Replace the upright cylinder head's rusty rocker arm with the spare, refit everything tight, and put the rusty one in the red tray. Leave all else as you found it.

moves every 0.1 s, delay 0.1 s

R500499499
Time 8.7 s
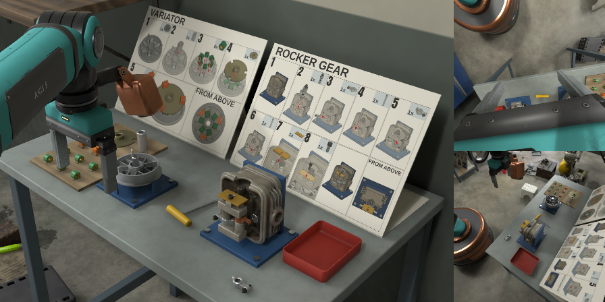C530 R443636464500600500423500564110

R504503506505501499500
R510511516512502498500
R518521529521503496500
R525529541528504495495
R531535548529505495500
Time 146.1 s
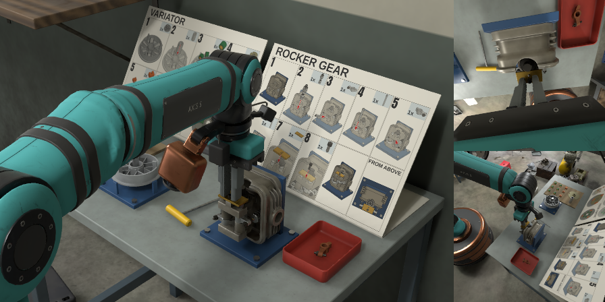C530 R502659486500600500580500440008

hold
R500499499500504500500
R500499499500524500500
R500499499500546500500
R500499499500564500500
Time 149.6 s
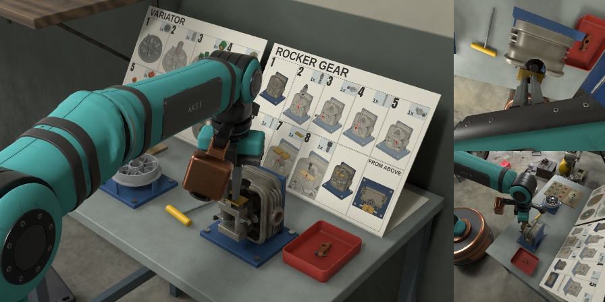C530 R502659486500600500598500478007

hold
hold
R500498499500500500510
R500498499500500500507
hold
hold
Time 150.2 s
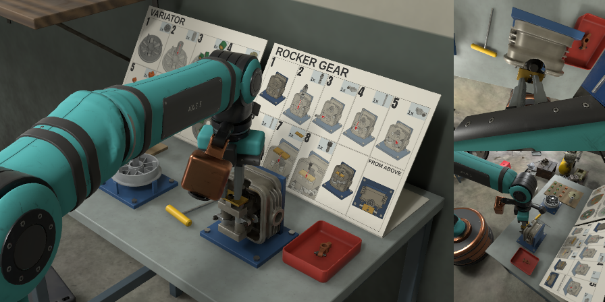C530 R502659486500600500597500477014

R500499499500496500500
R500499498500476500500
R500499498500454500500
R500499499501436500500
R499499499501427500500
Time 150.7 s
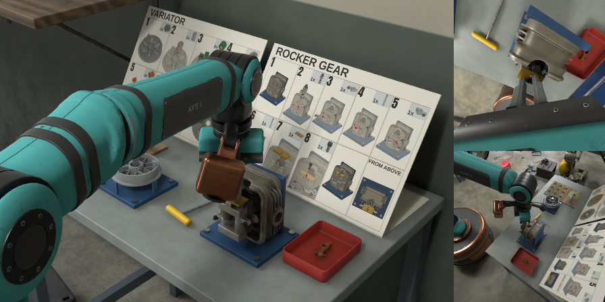C530 R502659486500600500599500515014

R499499499501424500500
R499499499500423499500
R500498499500423499500
R500498499500423499500
R500498499500423500500
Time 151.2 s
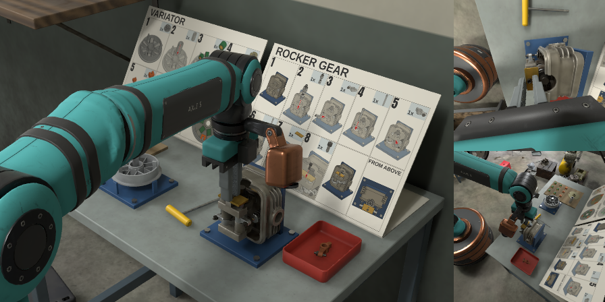C530 R502659486500600500538500592014

R500499499501422500500
R500499499501422500500
R500499498501422500500
R500499498501423500500
R500499498501423500500
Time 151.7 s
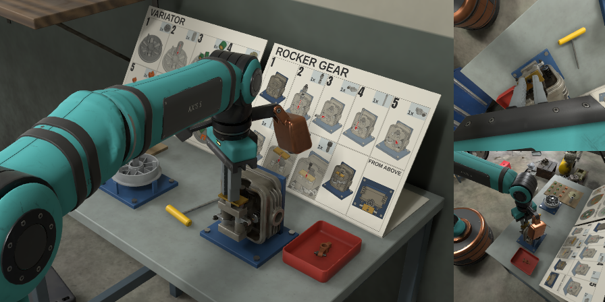C530 R502659486500600500439500579014

R500498499501423500500
R500498499500423500500
R500498499500422500500
R500499499500422500500
R500499499501422500500
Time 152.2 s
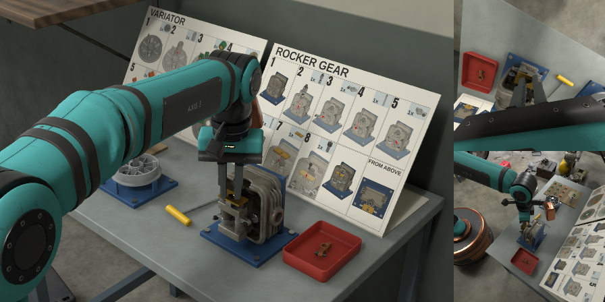C530 R502659486500600500401500487014

R500499499501423500500
R500498499500423500500
R500498499500423500500
R500499499500423500500
R500499499500423500500
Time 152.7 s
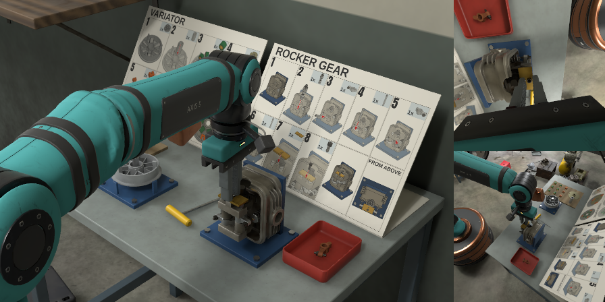C530 R502659486500600500462501408014

R500499498500422500500
R500498499500422500500
R500498499500422500500
R500499499499426500500
R500499499499446500500
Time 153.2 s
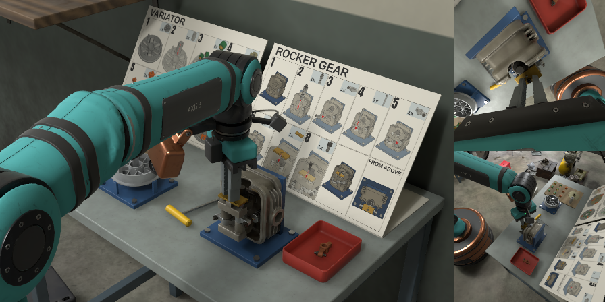C530 R502659486500600501561501421014

hold
R500499499500487500500
hold
hold
hold
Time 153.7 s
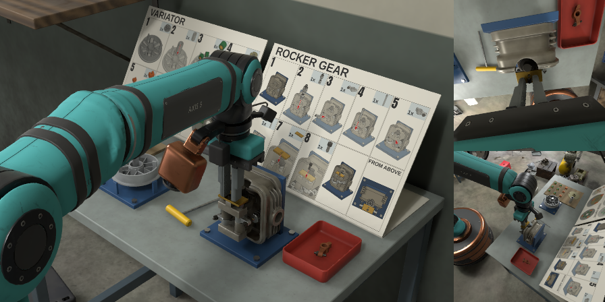C530 R502659486500600500580500440014

hold
R500498499500500500485
hold
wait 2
R500498499500504500500
R500498499500523500500
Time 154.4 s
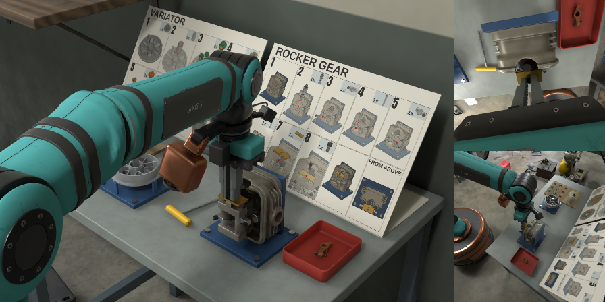C530 R502659486500600500580500440008

R500498499500546500500
R500498499500564500500
R499498499500573500500
R499498499501576500500
R499498499501577500500
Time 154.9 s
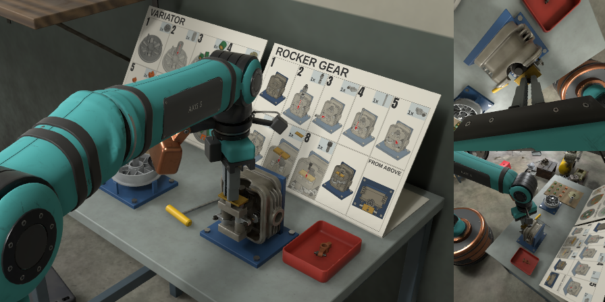C530 R502659486500600500504500400008

R500498499501577500500
R500498499501577500500
R500498499501577500500
R500498499500577500500
R500498499500577500500
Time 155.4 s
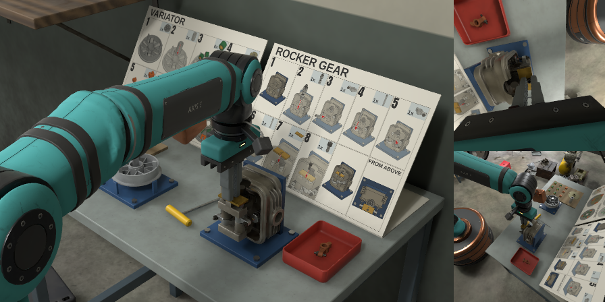C530 R502659486500600500422500437008

R500498499500578500500
R500498499500578499500
R500498499500578499500
R500498499500577499500
R500498499500577499500
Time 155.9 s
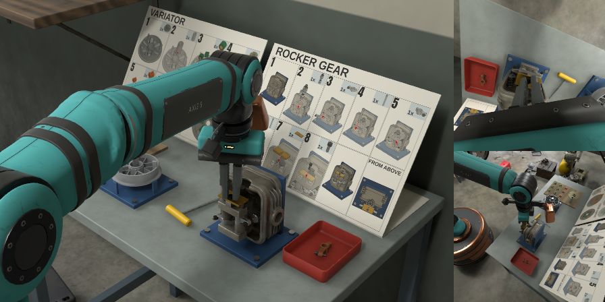C530 R502659486499600500407500537008

R500498499500577499500
R500498499500577500500
R500498499500578500500
R500498499500578500500
R500498499500578500500
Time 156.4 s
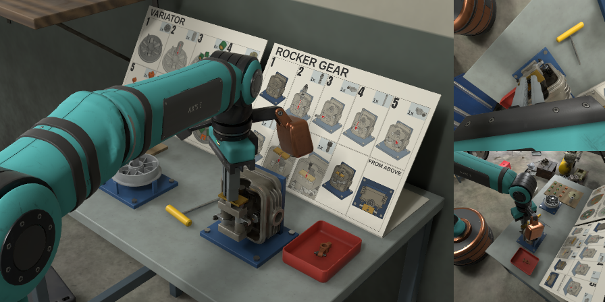C530 R502659486500600501485499599008

R500498499500577500500
R500498499499577500500
R500498499499577500500
R500498499500578501500
R500498499500578501500
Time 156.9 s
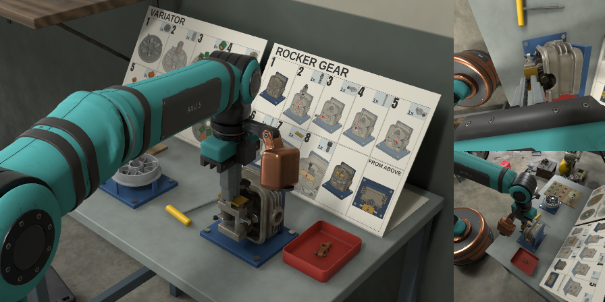C530 R502659486500600500578499563008

R500498499500578501500
R500498499500574501500
R500498499500554500500
R500498498500531500500
hold
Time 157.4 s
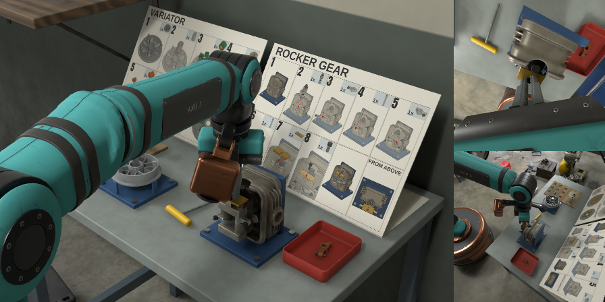C530 R502659486500600500598500482007

hold
hold
hold
R500498499500501500510
R500498499500501500508
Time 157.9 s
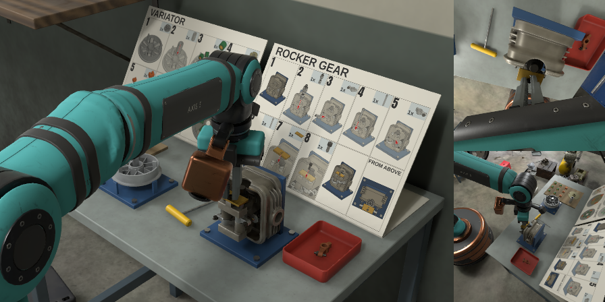C530 R502659486500600500598500478017

hold
hold
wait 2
R497489499501496499500
R494481500503491497500
R486480502506479492500
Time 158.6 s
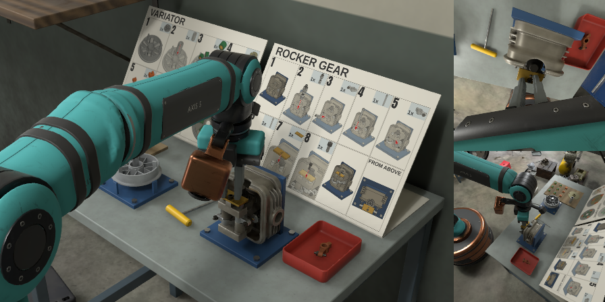C530 R502658486501600501598500479015

R480486504509467488504
R474494506511458485500
R471498508511453483516
R470501510509450482500
R469504514506448481515
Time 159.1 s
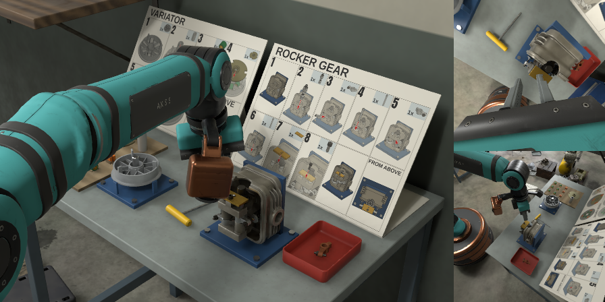C530 R494654489513598516595483525035

R470508517503447479500
R471511519499446478513
R474514521496447476500
R477517522493448474511
R481518523491451472500
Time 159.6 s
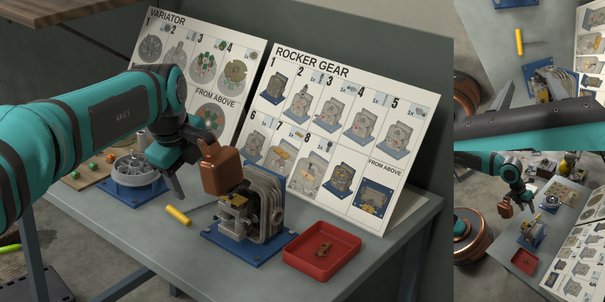C530 R483658496523592530548462579073

R485519523489453469508
R490519523488456467500
R493520522488459466503
R495520522488461465500
R496520523488463465500
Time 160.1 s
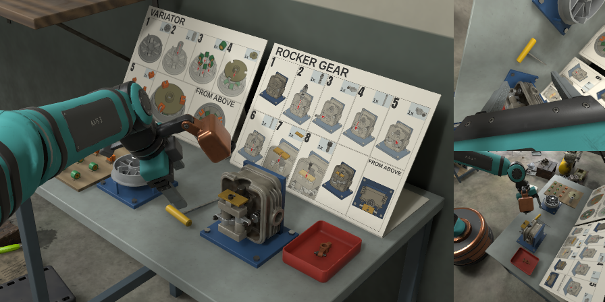C530 R478666505541584536477471593086

R496523520489467469500
R497526517491473475500
R498528510495482483500
R499526505
R499518501
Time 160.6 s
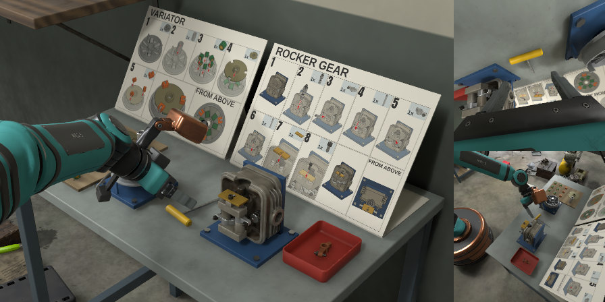C530 R477678512554571545437500577086

hold
R500503499
hold
hold
hold
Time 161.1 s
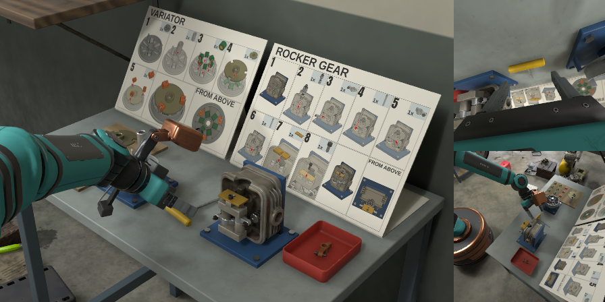C530 R477680513554570546436500577086

R500505499500499501500
R501511499
R501515499
R501514499499499500500
R500513499
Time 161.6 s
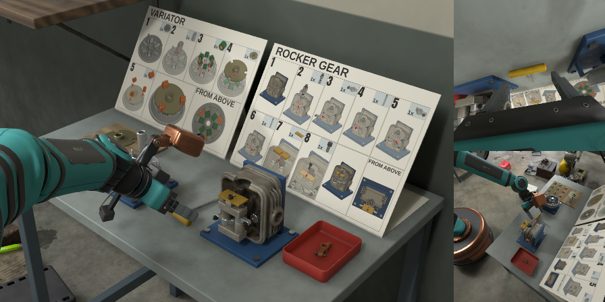C530 R477684513553571546435500576086

R500512499
R500508499500500500500
R500504498
hold
hold
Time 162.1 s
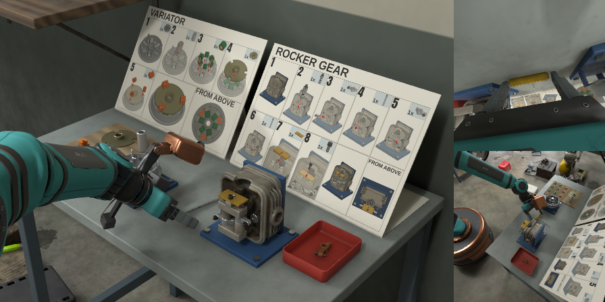C530 R477688513553571546435500576086

hold
R500499499500500500479
hold
hold
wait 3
R500485499500500501500
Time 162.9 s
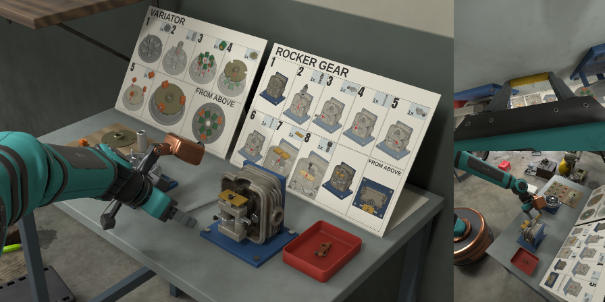C530 R477688513553571546435500576075

R501471498500502504500
R503455495499505512500
R505446492497509521500
R506439490496511529500
R505434489495513534500
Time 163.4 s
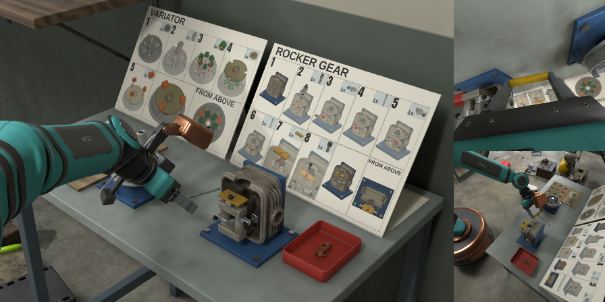C530 R478673511544581540442491581075

R504431488495513537500
R503429489495513538500
R503427489494513538500
R504426489494514539500
R506428487494514539500
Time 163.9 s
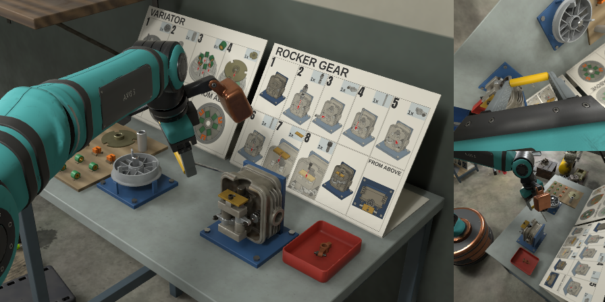C530 R480647507505596528467475591075

R510431485493514539500
R518442479491514538500
R527455473489514537500
R537470465486514537500
R545482459484514536500
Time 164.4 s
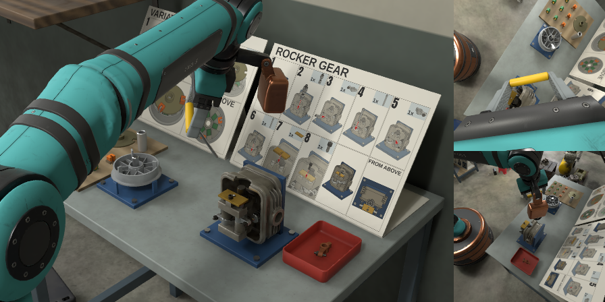C530 R487626499462590521499477597075

R547493458483512534500
R545501462484510529500
R533509472487506521500
R520516483
R508515491
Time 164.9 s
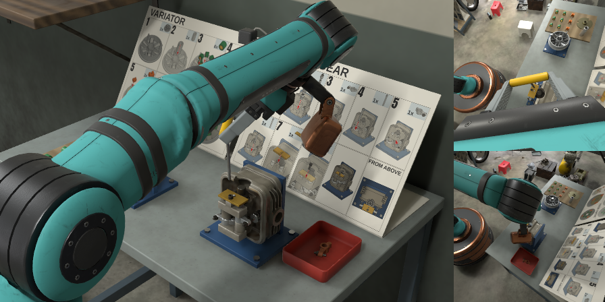C530 R502626487434574512516498599075

R502510496498501502500
hold
hold
hold
hold
R499502499
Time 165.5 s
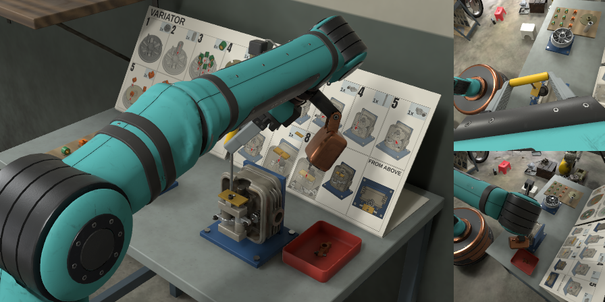C530 R503629486433573511517500599075

R499506499
R499507499
R499507499
R499506499501500499500
R499505499
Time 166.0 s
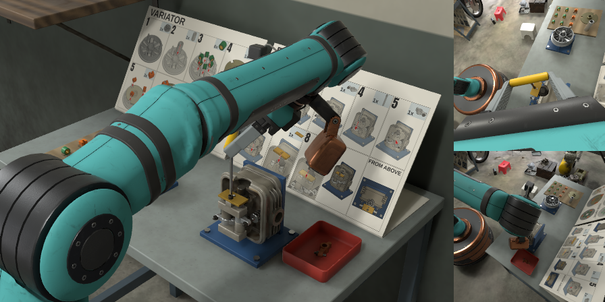C530 R503631486433573511517500599075

hold
R500501499
R500500499
hold
hold
R500500499500507500500
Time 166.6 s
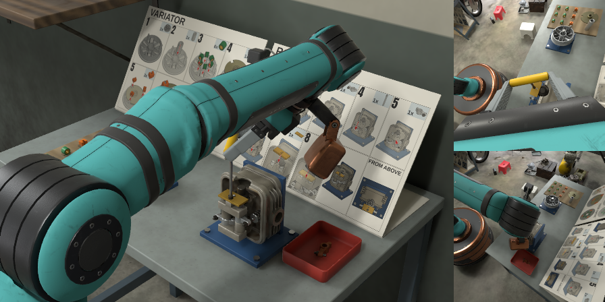C530 R503632486433574512517500599075

R500499499500514500500
R500499499500520500500
R500499499500523499500
R500500499500524499500
R500499499500524499500
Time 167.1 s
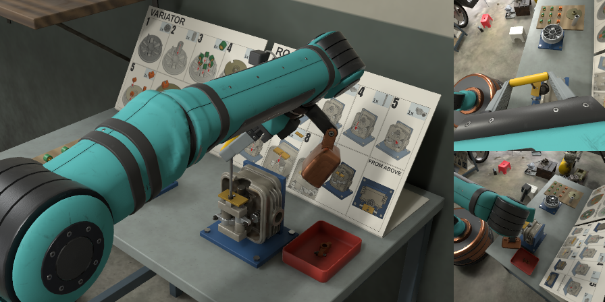C530 R503632486438573527539499592075

R500499499499524500500
R500499499499524500500
R500499499499524500500
R500499499499525500500
R500499499499525500500
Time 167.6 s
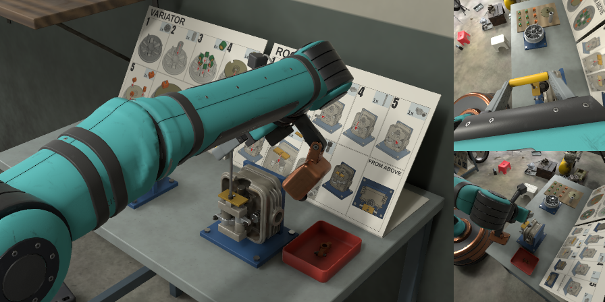C530 R503632486449574545565499576075

R500499499499524501500
R500499499499518501500
hold
hold
hold
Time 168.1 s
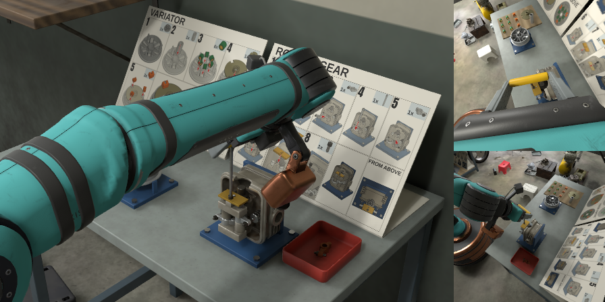C530 R503632486459573554579499561075

hold
hold
R500498499500496500500
R500497499499491500500
R499489500499491500500
R496482502500493500500
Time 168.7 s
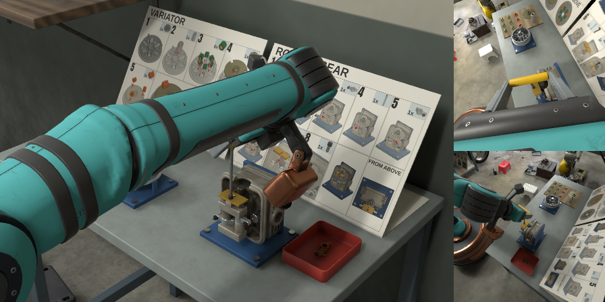C530 R503632486456574551576500565075

R483481511501496499500
R470489521501497497500
R459506529502494490500
R454522530504490481500
R453534527505485473500
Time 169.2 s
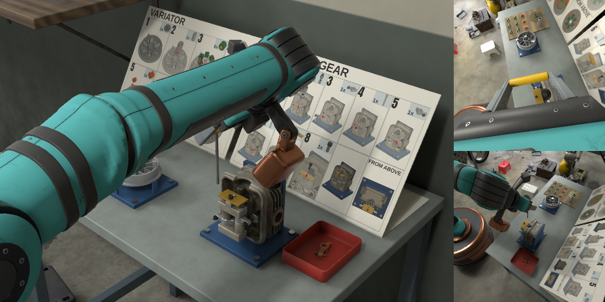C530 R492630494459577549570493571075

R454541523506482468500
R457545522506480464500
R459547521506479462500
R465547519505477460500
R473546517502476460500
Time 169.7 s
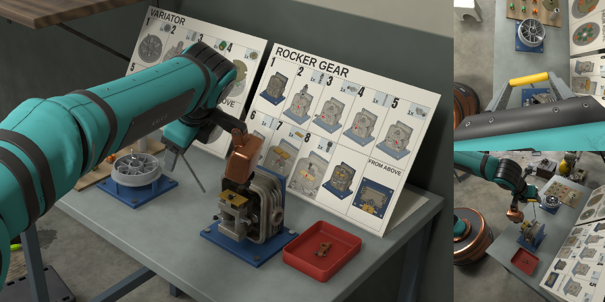C530 R475650504488587547533459585075

R483544514499475460500
R493542512496475460500
R501539509494475460500
R506537508492476460500
R509535507491476460500
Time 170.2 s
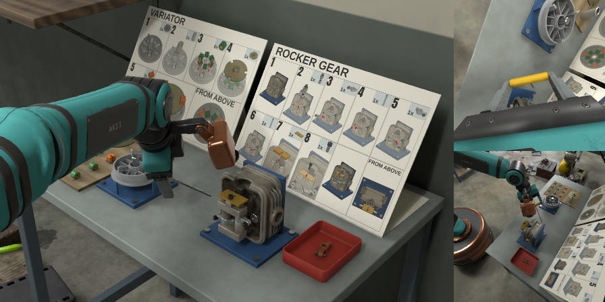C530 R473665508517589543485459590075

R510535508491476460500
R510534508491476460500
R510533508491477462500
R507532507493480467500
R506532505494485475500
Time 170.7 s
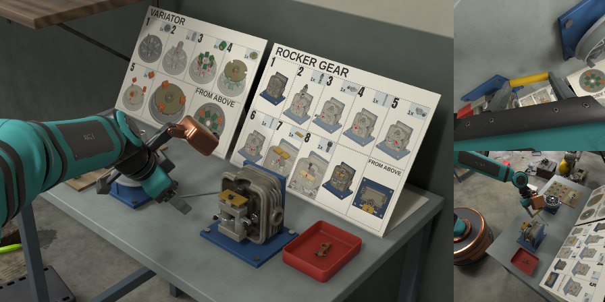C530 R476679512548577543443489582075

R503529503497491484500
R502523501
R501515500
R500507499500499499500
R500502498
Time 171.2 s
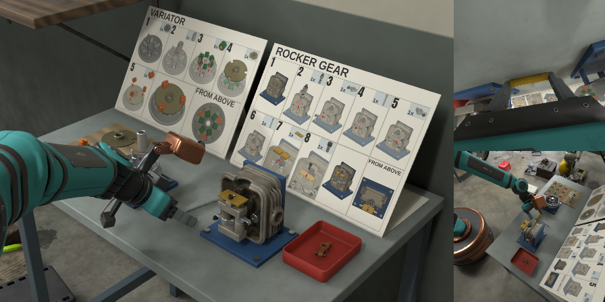C530 R477688513554571545436500577075

hold
hold
hold
R500500499499500500511
hold
hold
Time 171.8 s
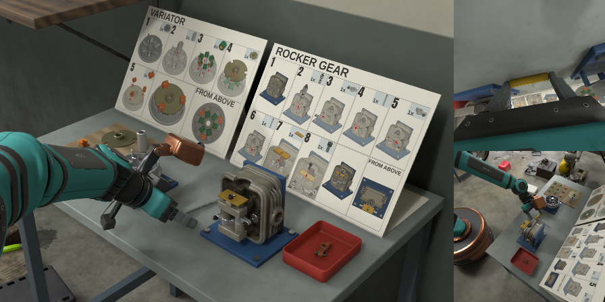C530 R477688513554571545436500577085

hold
R500492499
R500479499
R498468497498496501500
R495462494495490503500
R492463493493484505500
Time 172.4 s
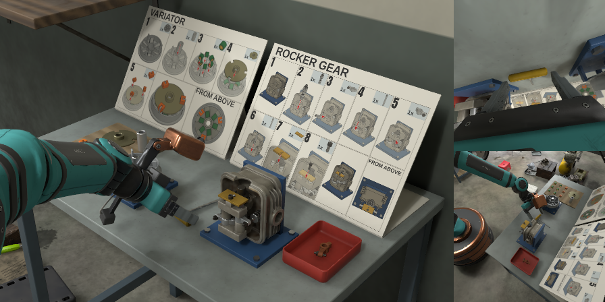C530 R477683512553572545435501576086

R490465492492480506500
R490467491491479506500
R489467491491478506500
R488468491491478506500
R488468491491478506500
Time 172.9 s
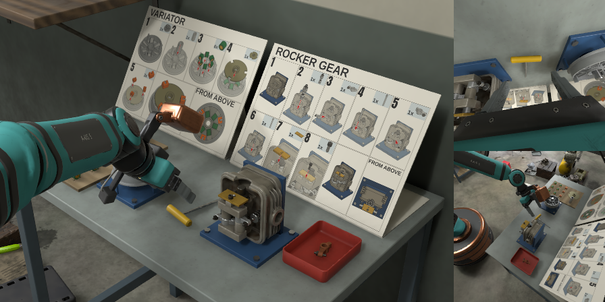C530 R473670509535581547417503556086

R488468490491478507500
R488468490491478507500
R489470490491479506500
R490474491492482505500
R492480493494486504500
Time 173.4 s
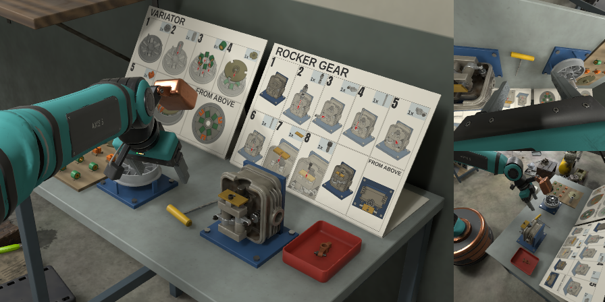C530 R468658506514589543404502527086

hold
hold
hold
hold
hold
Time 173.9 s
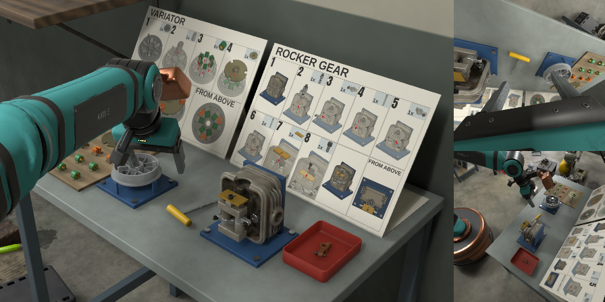C530 R467655505509591542402500520086

hold
hold
hold
hold
hold
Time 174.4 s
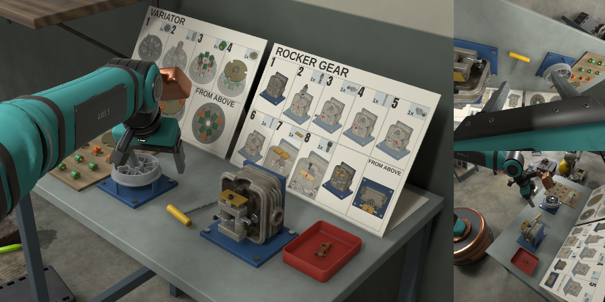C530 R467655505509591542402500520086

hold
hold
hold
hold
hold
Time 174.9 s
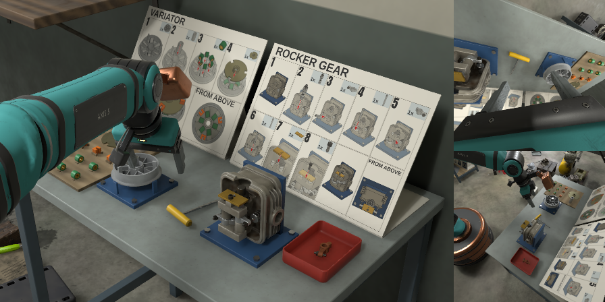C530 R467655505509591542402500520086

done
